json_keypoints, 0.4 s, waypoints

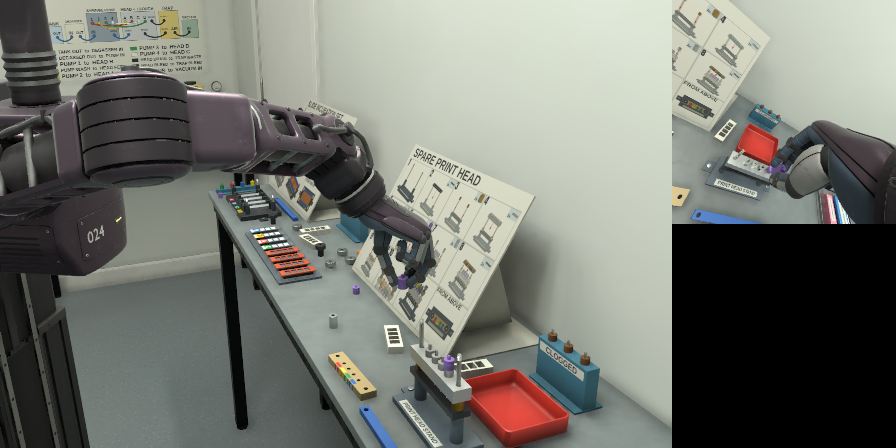R 540 -23 220, 0 0 -100, 97 23 0, 6, tips 12 28 104, 20 45 105, 5 48 105, -8 36 47, -18 35 42. Base. Camera 603 -789 559, -18 93 -33, 98 18 -3
{"arm": {"points": [539.9, -22.7, 340.2, 527.7, -25.7, 220.2, 552.5, -19.8, 220.2], "thumb": [12.4, 28.3, 104.2], "index": [20.4, 44.6, 105.5], "middle": [5.4, 48.3, 105.2], "ring": [-8.1, 35.7, 47.2], "little": [-18.3, 35.3, 42.4]}, "base": [0.0, 0.0, 0.000]}

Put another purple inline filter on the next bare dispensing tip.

{"arm": {"points": [583.1, -25.5, 289.7, 575.6, -31.1, 169.6, 591.7, -19.2, 169.8], "thumb": [13.0, 38.5, 101.2], "index": [19.2, 40.5, 104.0], "middle": [4.8, 42.8, 103.0], "ring": [-8.3, 35.0, 47.1], "little": [-18.1, 35.4, 42.3]}, "base": [-0.1, -0.1, 0.000]}
